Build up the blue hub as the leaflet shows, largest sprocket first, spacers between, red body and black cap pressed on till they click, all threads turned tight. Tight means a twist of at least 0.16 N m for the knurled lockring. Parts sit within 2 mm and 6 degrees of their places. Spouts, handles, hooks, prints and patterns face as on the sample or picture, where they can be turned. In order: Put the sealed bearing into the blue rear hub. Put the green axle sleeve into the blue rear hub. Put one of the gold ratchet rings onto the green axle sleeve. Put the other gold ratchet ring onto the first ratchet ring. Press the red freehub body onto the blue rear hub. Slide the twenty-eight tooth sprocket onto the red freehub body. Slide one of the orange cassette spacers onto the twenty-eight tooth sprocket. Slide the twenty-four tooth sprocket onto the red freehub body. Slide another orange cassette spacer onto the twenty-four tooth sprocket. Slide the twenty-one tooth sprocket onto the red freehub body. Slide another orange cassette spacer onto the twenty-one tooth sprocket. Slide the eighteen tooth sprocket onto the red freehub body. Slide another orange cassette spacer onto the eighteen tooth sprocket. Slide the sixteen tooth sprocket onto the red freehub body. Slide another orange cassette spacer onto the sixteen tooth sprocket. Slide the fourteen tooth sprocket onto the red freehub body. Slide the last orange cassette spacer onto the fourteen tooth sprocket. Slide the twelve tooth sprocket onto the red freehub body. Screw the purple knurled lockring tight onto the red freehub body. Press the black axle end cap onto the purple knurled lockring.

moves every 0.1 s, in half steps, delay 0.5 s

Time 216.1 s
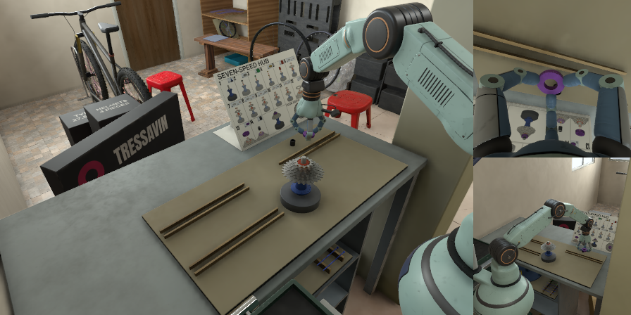C535 R563650490500600501410500457034t500471633i522513631m482509632e585542418

R484474443500462500500
R486474444500464500500
R486474444500464500500
R486472444500464500500
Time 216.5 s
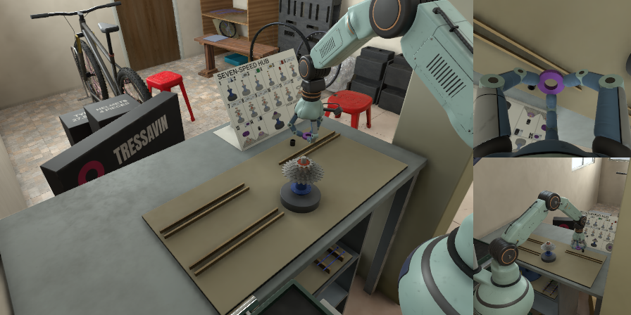C535 R560644478500600501425500433034t500471633i523513631m482509632e584530411

R486472444500462500500
R486474444500462500500
R486474442500464500500
R484472443502464500500
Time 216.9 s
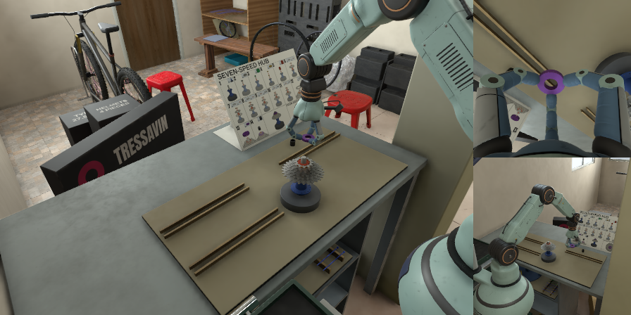C535 R556638465500600501447501415034t500471633i523513631m482509632e582520403

R484472443502462500500
R486474444500462500500
R486474444500464500500
R486474444502464500500
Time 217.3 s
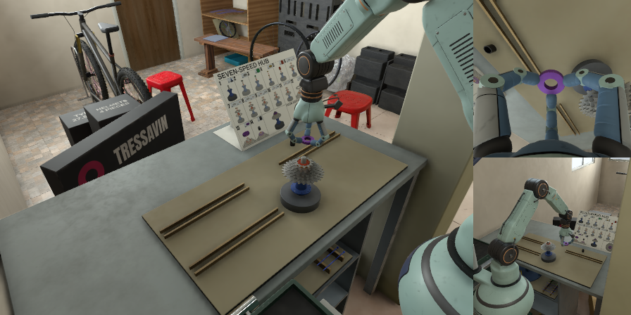C535 R553632453500600502473502404034t500471633i523513632m482509632e582511394

R484474441502464500500t500515491m520493485
R486476444500464500500
R488484452500466500500
R490496463500470502500
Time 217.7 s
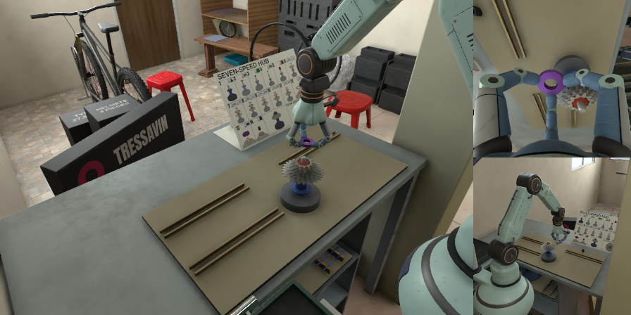C535 R550627442499600503497503400034t500471633i523513632m482509632e583504384

R493510476500482502500
R497518487
R499514494
hold
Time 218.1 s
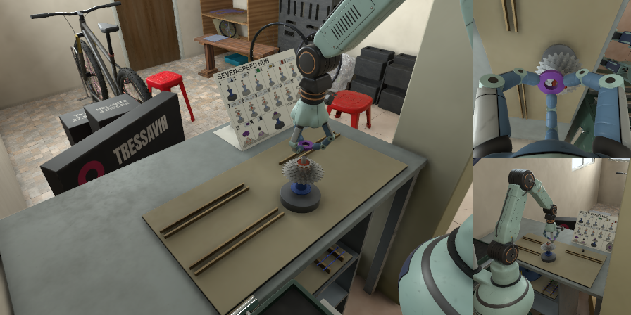C535 R547621429498600504525505403034t500471633i523513632m482509632e585498374

hold
hold
R500502500498500498500
R500506500
